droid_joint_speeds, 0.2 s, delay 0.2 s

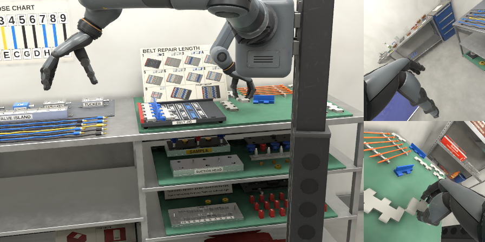R joints 17 117 -73 124 -95 68 1, 138 -458 89, 0 -1 -100, -95 -33 0, 32, tips 16 24 123, 26 72 125, 6 72 124, -14 68 121. L joints 64 107 -60 105 -98 61 -135, 542 404 352, 0 0 -100, -92 -39 0, 96, tips 17 13 122, 29 -106 123, 6 -107 125, -18 -107 121. Torso joints 767. Base. Camera 38 1457 598, 19 -93 -31, -98 -18 -3

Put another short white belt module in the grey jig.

[0.28, -0.60, 0.28, -0.57, 0.03, 0.61, -0.05, 0.82, 0.000, 0.000, 0.000, 0.000, 0.000, 0.000, 0.000, 0.000, 0.000, 0.000, 0.000, 0.000, 0.00, 0.00, 0.00, 0.00, 0.00, 0.00, 0.00, 0.00, 0.000, 0.000, 0.000, 0.000, 0.000, 0.000, 0.000, 0.000, 0.000, 0.000, 0.000, 0.000, 0.000, 0.000, 0.000, 0.00]
